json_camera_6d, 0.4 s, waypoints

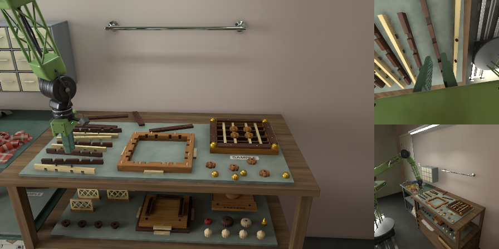R -417 96 1126, 1 91 42, -2 42 -91, 20. Base. Camera 625, -1 -91 -42
{"arm": {"position": [-0.417, 0.096, 1.126], "rotation": [1.000, -0.003, -0.025, -0.021, 0.422, -0.906], "gripper": 0.020}, "base": [0.000, 0.000, 0.000]}

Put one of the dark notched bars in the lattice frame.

{"arm": {"position": [-0.418, 0.107, 1.131], "rotation": [1.000, -0.006, -0.025, -0.020, 0.425, -0.905], "gripper": 0.020}, "base": [0.000, 0.000, 0.000]}
